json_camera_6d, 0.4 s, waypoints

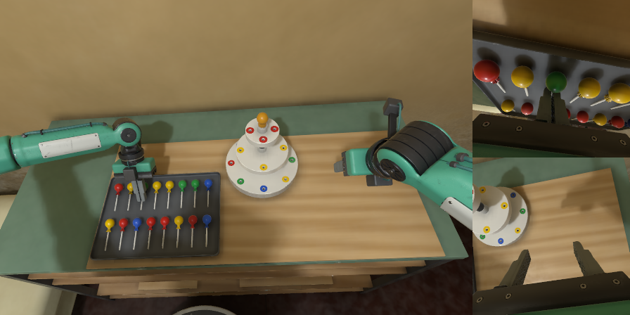R 265 20 591, 5 13 99, 100 -6 -4, 70. L -292 121 825, 7 92 38, 100 -5 -4, 2. Base. Camera 763, -7 -55 -83
{"right": {"position": [0.265, 0.020, 0.591], "rotation": [-0.050, -0.990, 0.130, 0.997, -0.057, -0.045], "gripper": 0.070}, "left": {"position": [-0.292, 0.121, 0.825], "rotation": [0.021, -0.384, 0.923, 0.998, -0.053, -0.044], "gripper": 0.002}, "base": [0.000, 0.000, 0.000]}

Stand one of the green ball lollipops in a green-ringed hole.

{"right": {"position": [0.266, 0.020, 0.590], "rotation": [-0.049, -0.989, 0.137, 0.998, -0.055, -0.042], "gripper": 0.070}, "left": {"position": [-0.273, 0.078, 0.792], "rotation": [0.117, -0.479, 0.870, 0.993, 0.038, -0.113], "gripper": 0.000}, "base": [0.000, 0.000, 0.000]}
